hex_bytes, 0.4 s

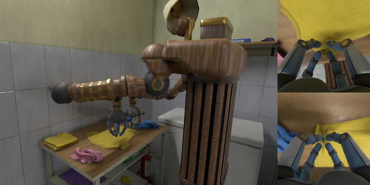R -38 532 1323, 0 100 0, -99 0 -16, 21, tips 0 -20 179, 21 0 179, 0 20 178, -23 0 180. L -146 506 1125, 0 100 0, 7 0 100, 29, tips 0 25 180, 25 0 180, 0 -23 179, -25 0 180. Base. Camera 592, 0 17 98, 100 -3 0

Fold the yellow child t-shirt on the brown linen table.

8437E77C8800800800A2C8007137FB8D67FD7F68018DA7FA73E8007F26F275884780080080095E8009007F78E78017EF7FF7077FC7038017F6800800800
